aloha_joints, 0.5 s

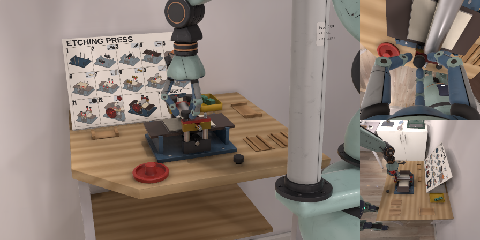R joints -36 23 112 -5 40 147, 361 265 130, 0 0 -100, -29 -96 0, 36, tips 0 -26 146, 23 13 146, -23 13 146. Torso joints 308. Base. Camera -558 561 482, 89 -27 -36, -30 -95 -2
[-0.629, 0.404, 1.959, -0.089, 0.706, 2.562, 0.26, 0.000, -0.026, 0.146, 0.023, 0.013, 0.146, -0.023, 0.013, 0.146, 0.308, 0.000, 0.000, 0.000]

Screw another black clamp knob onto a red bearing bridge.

[-0.632, 0.404, 1.956, -0.097, 0.713, 1.386, 0.27, 0.000, -0.027, 0.147, 0.024, 0.014, 0.146, -0.023, 0.013, 0.146, 0.308, 0.000, 0.000, 0.000]
